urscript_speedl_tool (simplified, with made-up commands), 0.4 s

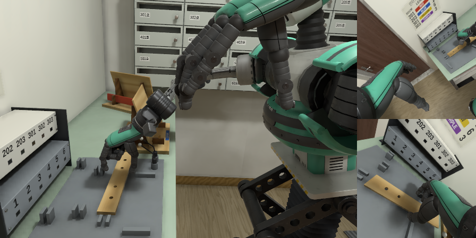R -150 368 627, -5 100 7, -100 -5 -1, 37, tips 15 11 124, 15 83 126, 6 43 75, -10 40 66, -21 39 60. L 71 68 286, 1 100 0, 100 -1 -1, 96, tips 15 12 123, 21 -106 124, 4 -106 125, -13 -107 122, -28 -104 102. Base. Camera 423, 2 32 95, 100 -5 0

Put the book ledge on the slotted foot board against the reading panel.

right: speedl(in_tool([0.004, 0.001, 0.017, 0.03, 0.01, 0.02]), a=5)
right: rq_move(156)
right: set_thumb([0.000, 0.000, 0.000])
right: set_index([0.000, 0.000, 0.000])
right: set_middle([0.000, 0.000, 0.000])
right: set_ring([0.000, 0.000, 0.000])
right: set_little([0.000, 0.000, 0.000])
left: speedl(in_tool([0.000, 0.000, 0.000, 0.00, 0.00, 0.00]), a=5)
left: rq_move(0)
left: set_thumb([0.000, 0.000, 0.000])
left: set_index([0.000, 0.000, 0.000])
left: set_middle([0.000, 0.000, 0.000])
left: set_ring([0.000, 0.000, 0.000])
left: set_little([0.000, 0.000, 0.000])
set_base([0.000, 0.000, 0.000])
